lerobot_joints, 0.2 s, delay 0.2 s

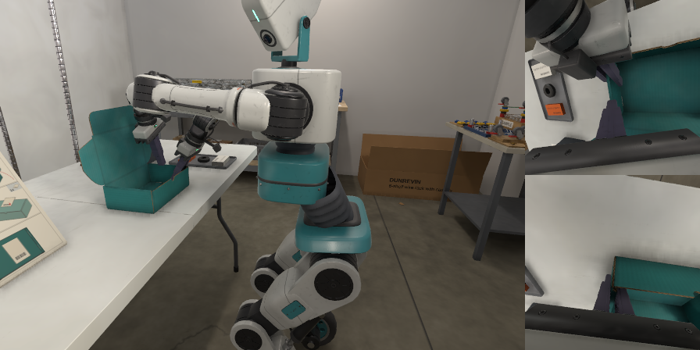R joints 81 37 -97 117 -132 79 -94, 500 -123 765, 50 0 -87, 0 100 0, 9. L joints 95 -4 -101 51 -66 69 -129, 547 -117 830, -1 -34 -94, 0 94 -34, 0. Torso joints 250. Base. Camera -34 842 1157, 19 -92 -33, -98 -21 2
{"right_j1.pos": 81.3, "right_j2.pos": 37.1, "right_j3.pos": -96.9, "right_j4.pos": 116.9, "right_j5.pos": -131.8, "right_j6.pos": 79.2, "right_j7.pos": -94.1, "right_grip.pos": 7, "left_j1.pos": 95.2, "left_j2.pos": -3.8, "left_j3.pos": -101.1, "left_j4.pos": 51.1, "left_j5.pos": -65.8, "left_j6.pos": 68.9, "left_j7.pos": -129.5, "left_grip.pos": 0, "t1.pos": 249.8, "forward.pos": 0.0, "left.pos": 0.0, "turn_left.pos": 0.0}

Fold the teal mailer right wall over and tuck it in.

{"right_j1.pos": 81.2, "right_j2.pos": 37.1, "right_j3.pos": -96.9, "right_j4.pos": 116.7, "right_j5.pos": -132.1, "right_j6.pos": 78.9, "right_j7.pos": -94.1, "right_grip.pos": 19, "left_j1.pos": 92.8, "left_j2.pos": -3.5, "left_j3.pos": -102.2, "left_j4.pos": 51.2, "left_j5.pos": -67.3, "left_j6.pos": 66.4, "left_j7.pos": -129.8, "left_grip.pos": 0, "t1.pos": 249.5, "forward.pos": 0.0, "left.pos": 0.0, "turn_left.pos": 0.0}
